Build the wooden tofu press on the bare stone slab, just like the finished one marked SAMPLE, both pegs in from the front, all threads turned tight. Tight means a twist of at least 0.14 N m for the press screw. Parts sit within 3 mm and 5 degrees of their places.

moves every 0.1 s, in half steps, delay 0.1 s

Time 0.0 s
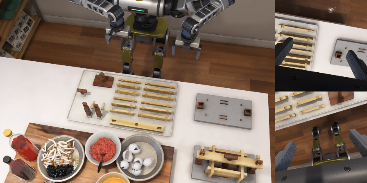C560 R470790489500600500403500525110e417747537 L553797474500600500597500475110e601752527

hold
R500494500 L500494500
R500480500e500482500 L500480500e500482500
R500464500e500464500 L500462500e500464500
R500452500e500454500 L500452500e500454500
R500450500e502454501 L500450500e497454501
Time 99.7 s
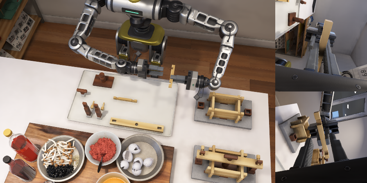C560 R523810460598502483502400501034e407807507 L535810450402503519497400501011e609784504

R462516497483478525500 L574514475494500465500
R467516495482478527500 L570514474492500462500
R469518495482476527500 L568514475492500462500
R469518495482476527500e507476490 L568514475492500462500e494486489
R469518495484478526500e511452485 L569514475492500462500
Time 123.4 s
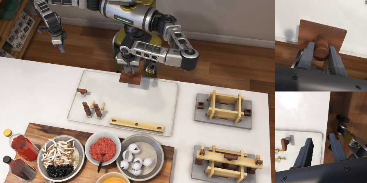C560 R389809501500600500490500600034e358771564 L484817464499600500402499519029e550763444

L614498464
L613498466
L611498465
L612496463
L612496463
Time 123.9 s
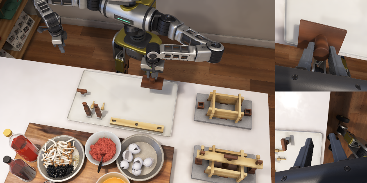C560 R389809501500600500490500600034e358771564 L513817455499600500402499519029e582773460

L612498463
L612498463
L614498462e538536578
L614498462e529536569
L614496464
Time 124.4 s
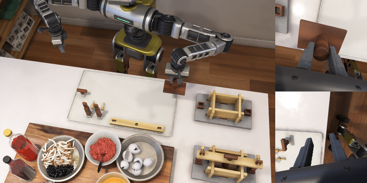C560 R389809501500600500490500600034e358771564 L543816446499600500402499519029e599783483

L612496463
L614498464e512494542
L614498462e513476540
L614498462e511468531
L614498462e503468519
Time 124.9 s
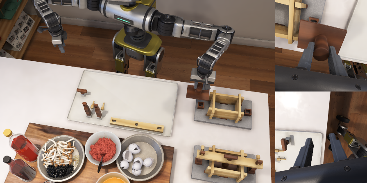C560 R389809501500600500490500600034e358771564 L572815436499600500402499519029e603785496

L614496462e501466509
L614498464e498464499
L609502464
L586512472
L557520479
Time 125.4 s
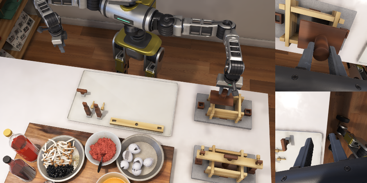C560 R389809501500600500490500600034e358771564 L601814427499600500402499519029e603777498

L531518489
hold
hold
hold
L500516500
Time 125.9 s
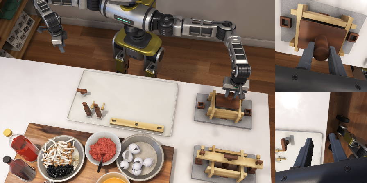C560 R389809501500600500490500600034e358771564 L606817425500600500402500519029e603777496

L500532500
L500546500
L500554500
L500558500
L500558500501500498500
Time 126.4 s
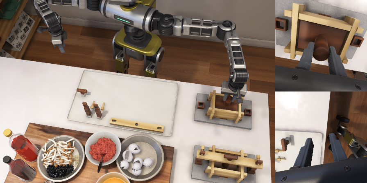C560 R389809501500600500490500600034e358771564 L606828425500600500402500519029e603777497

L499550502
L500540500
L500530500
L500520500
L500510500
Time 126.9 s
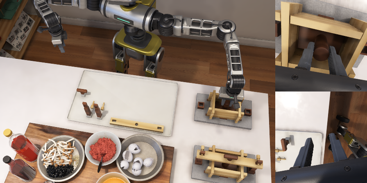C560 R389809501500600500490500600034e358771564 L606840425500600500402500519029e603776497

hold
L500504500
hold
L500504500502500501517
hold
hold
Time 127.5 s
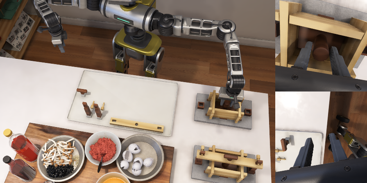C560 R389809502500600500490500600034e358771564 L606840426500600500402500519046e603776497

hold
L500494500
L500470500e501506507
L496442498
L474424500498500499500
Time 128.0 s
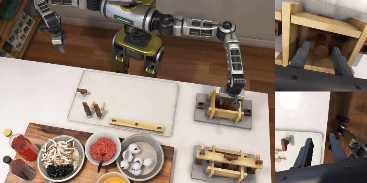C560 R389809501500600500490500600034e358771564 L606836425500600500402500519046e603777497

L444426498496500500496
L416450497496500500500
L397478497495500502500
L387492495495500502500
L384494496495500502500e495508476
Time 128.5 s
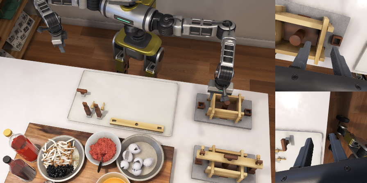C560 R389809501500600500490500600034e358771564 L587823425500600496402500519042e603776497

L384496496495500502500e493514466
L386496497492500503500
L387494495492500503500
L386494497495500502500
L386494497495500502500
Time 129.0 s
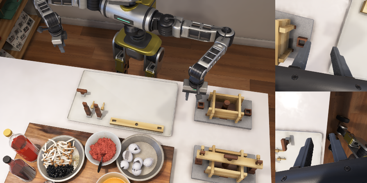C560 R389809501500600500490500600034e358771564 L557821424498599490402500519042e601778488

L386496497495500502500
L387494495493500501500
L387494495493500501500
L386494497492500503500
L386494497494500504500
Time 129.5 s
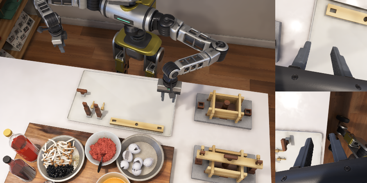C560 R389809501500600500490500600034e358771564 L526820423498599484402501519042e590781468

L386494497495500502500e423504425
L386494497493500501500e417498429
L387494495493500501500
L387494495493500501500
L386494497492502503500
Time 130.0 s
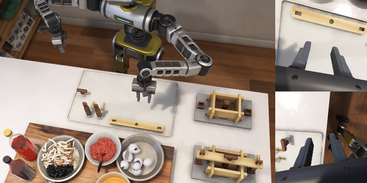C560 R389809501500600500490500600034e358771564 L496818422496598478402500519042e569782449

L386496497492502503500
L386494497493500501500
L386494497493500501500
L386494497492500503500
L389494496492500503500
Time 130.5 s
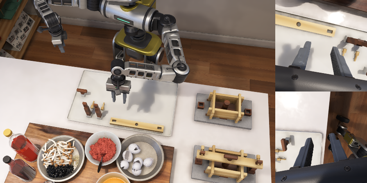C560 R389809501500600500490500600034e358771564 L465817421495596472402501519042e541782439

L389494496493500501500
L391496494493500501500
L414506498495500502500
L442516497
L473514497497502501500
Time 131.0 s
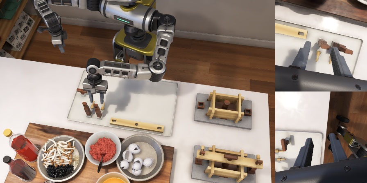C560 R389809502500600500490500600034e358771564 L439817420495594467402501518042e514780440

hold
L500502500499500502500
hold
hold
L501524498
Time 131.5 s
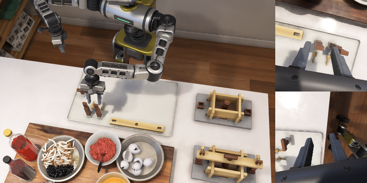C560 R389809501500600500490500600034e358771564 L437818420494594466402500519042e511780441

L503546497
L503556497
L500546500
L499528502
hold
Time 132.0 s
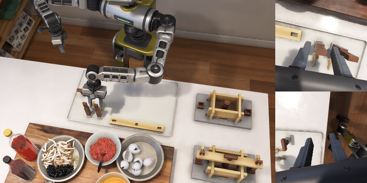C560 R389809501500600500490500600034e358771564 L437829419494594467402500519042e512785441

hold
L500498500500500500460
L500498500500500500460
L500500500500500500470
hold
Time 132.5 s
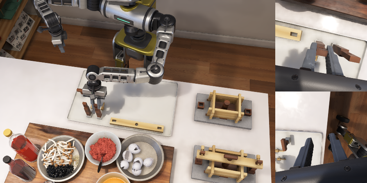C560 R389809501500600500490500600034e358771564 L437829420494594466402500519019e512786441

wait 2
L500474500
L500446500
L498418499
L503402499
L515394500
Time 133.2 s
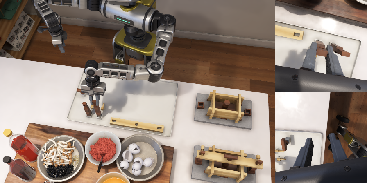C560 R389809501500600500490500600034e358771564 L437817419493594466402500519019e512781441

L535398500e526436500
L565420500e559446495
L592446498e583476490
L609474499
L614492499
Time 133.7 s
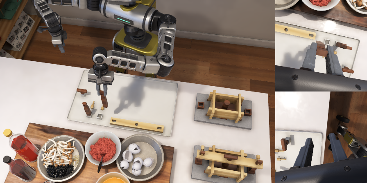C560 R389809501500600500490500600034e358771564 L453796419493594466402500519019e522768440

L616502500
L616504500
L616502498
L616502500
L616500500
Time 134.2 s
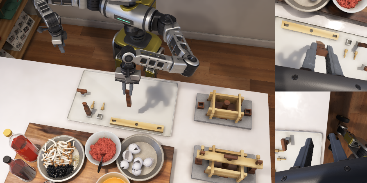C560 R389809501500600500490500600034e358771564 L483795419493594466402500519019e550772442

L616502500
L616500500
L616500500
L614500499
L614500499
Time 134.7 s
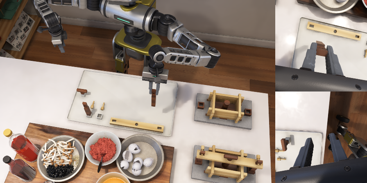C560 R389809501500600500490500600034e358771564 L514796419493594466402500519019e577776455

L616500500
L616500500
L616500500
L614500499
L614498499e536508572
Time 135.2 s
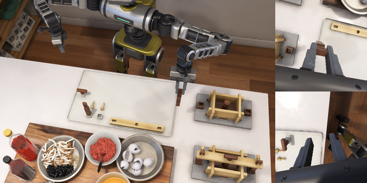C560 R389809501500600500490500600034e358771564 L545796419493594466402500519019e595779476

L614500499e528510562
L614500499e521512557
L616500500e515508550
L616500500e512506542
L614500499e508504532
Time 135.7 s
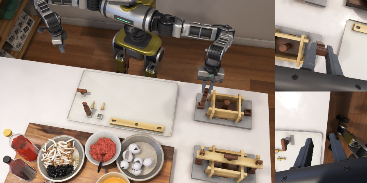C560 R389809501500600500490500600034e358771564 L575796419493594467402499519019e602781493

L614500499e505504524
L616500500e503502512
L616500500
L616500500
L614498499
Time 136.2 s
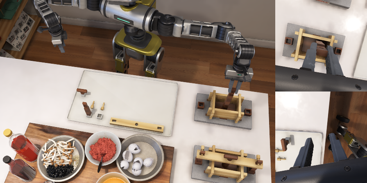C560 R389809501500600500490500600034e358771564 L606796419493594467402499519019e604782499

L614500499
L610512497
L599532497
L567564496e499508493
L534590497e507516520
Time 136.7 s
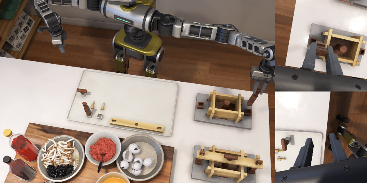C560 R389809501500600500490500600034e358771564 L634800419493594467402499519019e602779492

L512586498e509516530
Re500500500 L502566501e506514522
L496534500
L496512498
hold
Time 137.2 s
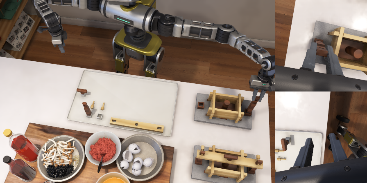C560 R389809501500600500490500600034e358771564 L636817419493594466402500519019e603782497

L500500500
hold
hold
L500498500
hold
L500498500
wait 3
L500506500
L500514500
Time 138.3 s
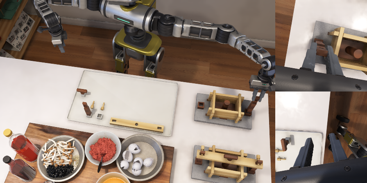C560 R389809501500600500490500600034e358771564 L637817419493594466402500519019e603782497

L502516501
L500512500
L500506500
hold
hold
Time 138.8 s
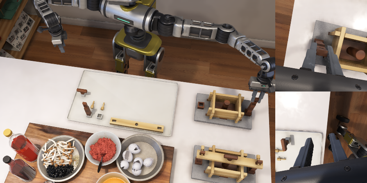C560 R389809501500600500490500600034e358771564 L637820419493594466402500519019e603783497

L500510500
L500520500
L500522500
L500518500
L499512502
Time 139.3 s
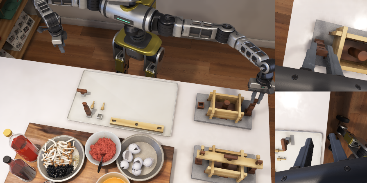C560 R389809501500600500490500600034e358771564 L637823419493594466402500519019e604783498

hold
L500502500
hold
L500502500500500500519
hold
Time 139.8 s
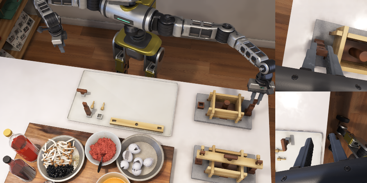C560 R389809501500600500490500600034e358771564 L637824419494594466402500519019e604783499

L500498500
hold
hold
hold
L501470498
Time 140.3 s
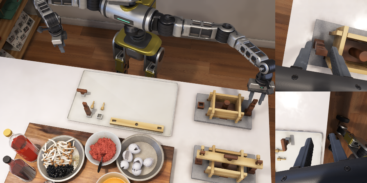C560 R389809501500600500490500600034e358771564 L637824419494594466402500519038e604783499

L496440500500500500504
L470428500e499494497
L441436501
L412460501
L394488502
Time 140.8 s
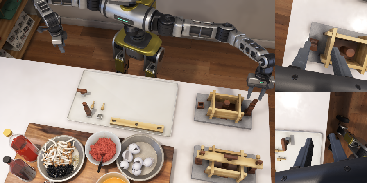C560 R389809501500600500490500600034e358770564 L630811419494594466402500519042e604782499

L385500503e503510528
L384502502e502510516
L384502502e501502507
L384504502
L384504502
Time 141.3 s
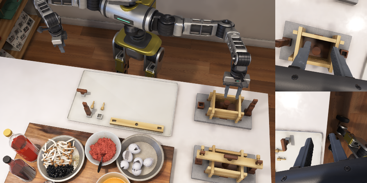C560 R389809501500600500490500600034e358771564 L601809419494594466402501519042e605783505

L384502502e496498479
L384502502e495502467
L384502500
L386502501
L385500503
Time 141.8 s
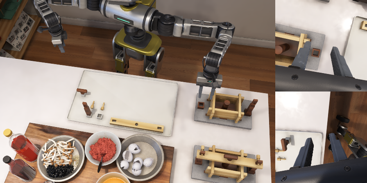C560 R389809501500600500490500600034e358771564 L571810420494594466402501519042e604783499

L385500503
L384502500
L384502500
L385500503
L385500503
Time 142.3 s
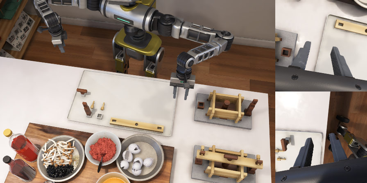C560 R389809501500600500490500600034e358771564 L540810420494594466402501519042e598780481

L386498501
L386498501e426488414
L386498501
L385496503
L385498503
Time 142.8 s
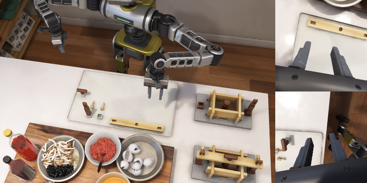C560 R389809501500600500490500600034e358771564 L510810421494594466402501519042e580777457

L386498501
L386496501
L385496503e397484460
L385496503
L385494503
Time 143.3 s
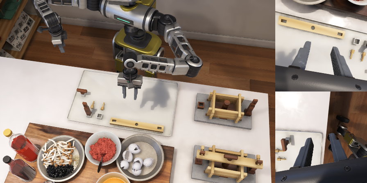C560 R389809501500600500490500600034e358771564 L479809421494594466402501519042e552775442

L385496503
L386496501
L386494501
L384494500
L386498501
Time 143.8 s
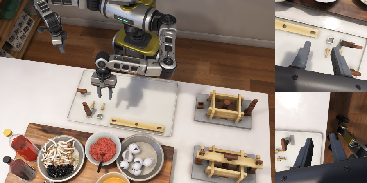C560 R389809501500600500490500600034e358770564 L449808422494594466402501519042e522771440

L393516502
L406536501
L440550498
L473550497
L494532498
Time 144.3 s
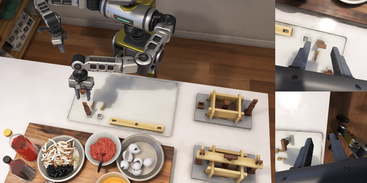C560 R389809502500600500490500600034e358770564 L423814423495594466402501519042e498773447

L501512498
L500502500
hold
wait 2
L501500498
hold
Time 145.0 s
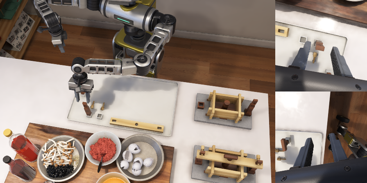C560 R389809501500600500490500600034e358770564 L422818422494594466402500519042e497775447

L501502498
hold
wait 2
L500524500
L500546500
L500554500502500501500
